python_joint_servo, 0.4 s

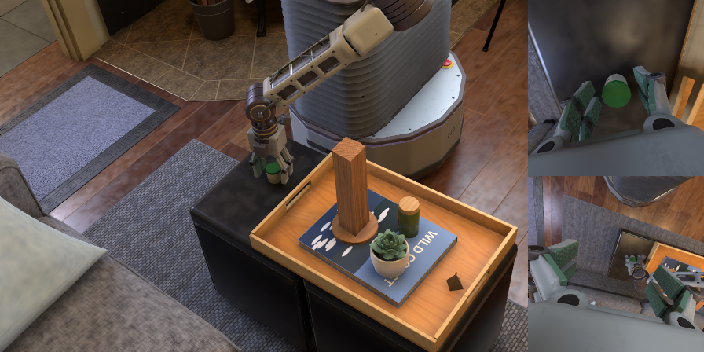R joints 113 31 -90 100 -69 97 -109, 506 -37 854, 0 0 -100, 0 100 0, 112. L joints 91 19 -126 73 102 -56 65, 630 114 432, -1 0 -100, -25 97 0, 66. Torso joints 29. Camera 1507 1053 1704, -47 -53 -71, -64 76 -14
right.servo_j([1.968, 0.536, -1.575, 1.750, -1.208, 1.694, -1.904])
right.gripper.move(0.112)
left.servo_j([1.580, 0.328, -2.199, 1.269, 1.779, -0.982, 1.134])
left.gripper.move(0.066)
torso.move(0.029)

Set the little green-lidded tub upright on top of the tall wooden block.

left.servo_j([1.580, 0.331, -2.197, 1.269, 1.781, -0.982, 1.137])
left.gripper.move(0.035)
